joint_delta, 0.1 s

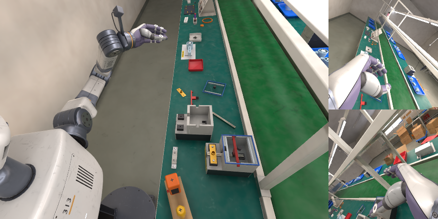R joints 38 46 -7 120 -107 52 -100, 555 -171 387, 20 97 -16, 98 -19 7, 96, tips 15 -12 123, 21 106 124, 4 106 125, -13 107 122, -28 104 102. L joints 8 78 42 131 41 -98 125, 441 506 471, 95 -1 -32, -1 -100 0, 28, tips 15 -25 125, 21 -68 125, 4 -69 125, -12 -69 122, -27 -71 109. Torso joints 591. Camera 419 -144 774, -3 65 -76, 99 -10 -12

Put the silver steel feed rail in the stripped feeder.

R497500500500500499499500 L536468431449496505444499t500500500i500501500m500500500r500500500l500500500 T502
